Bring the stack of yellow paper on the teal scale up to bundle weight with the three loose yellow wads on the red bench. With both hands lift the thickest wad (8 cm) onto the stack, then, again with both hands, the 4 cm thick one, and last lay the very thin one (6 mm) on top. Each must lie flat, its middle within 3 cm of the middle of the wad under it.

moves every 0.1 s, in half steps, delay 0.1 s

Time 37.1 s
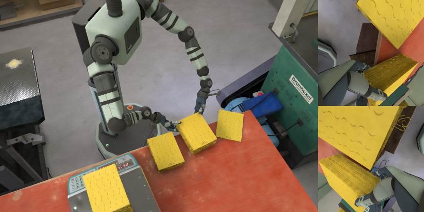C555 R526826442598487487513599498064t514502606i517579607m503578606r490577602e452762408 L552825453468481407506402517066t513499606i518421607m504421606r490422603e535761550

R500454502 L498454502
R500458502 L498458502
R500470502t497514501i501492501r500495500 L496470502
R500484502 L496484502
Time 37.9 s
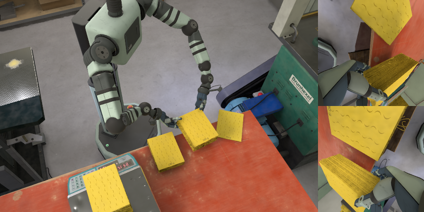C555 R526816441598487487513599498064t513501606i517579607m503578606r490576602e451758405 L551815453468482407506402517065t514499606i518421607m504421606r490422602e539756555

R485460481498498498500 L481460483496498500500t497484501r500505500
R478448471498496500500 L473450473
R468442458496494500500 L464444460496496500500e502492502
R461444448496494498500 L454446453496494500500
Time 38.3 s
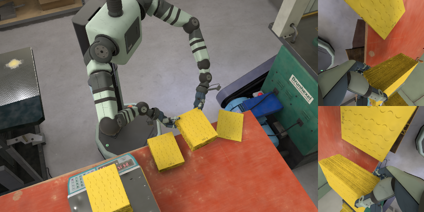C555 R522807435599487490513599497065t513501606i517579607m503578606r489576602e443749398 L547806448469480407506402519066t513500606i518421607m503421606r490422602e541753556

R455450441496492498500 L447454449498492502500
R451454439498492498500 L445456445498492500500
R447460439498492500500 L441462445496492500500
R445464439498492500500 L437466445496492500500
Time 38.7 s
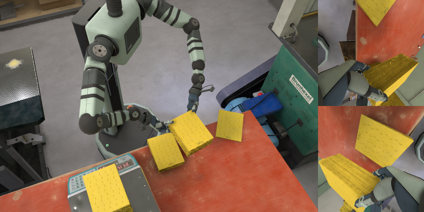C555 R512798422599487496513599497065t512501606i517579607m503578606r489577602e424734393 L536797436475478406505402521066t513500606i517421607m503422606r490422602e540753552

R443464441496492498500 L435468446498492500500
R443464445498492498500 L435466446498492500500
R443460447t496514501i501493501m500492500 L437464450498492500500
R441458449500494500500e393470548 L434460452498494500500
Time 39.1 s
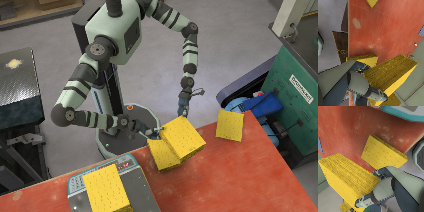C555 R500791410599486501514599496065t512501606i517579607m503578606r490577602e399725399 L523791425480477405504403523066t513500606i517421607m503422606r490422602e538754544

R440454455498494500500e405470555 L436456454498496500500
R440450457t497515500m500490499e417472556 L436452454498496500500
R440444459500498498500 L436446456t496484501i500507501r500505500
R440444463500498498500 L436446460
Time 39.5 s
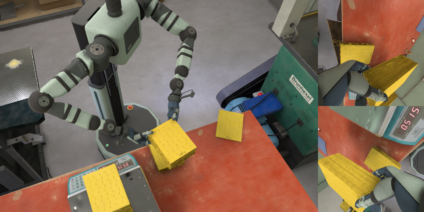C555 R487781400599487503513599496063t511502606i518579607m503578606r490577602e381719411 L510781416483476404504403523066t513500606i517421607m503422606r490423602e535752534

R440440467t499514501i500492501r500494500 L438442465e483488451
R441438471t499515500m500490500 L440440467
R439436477500502498500 L440438469500502500500
R439438481500504498500 L441440473500504500500
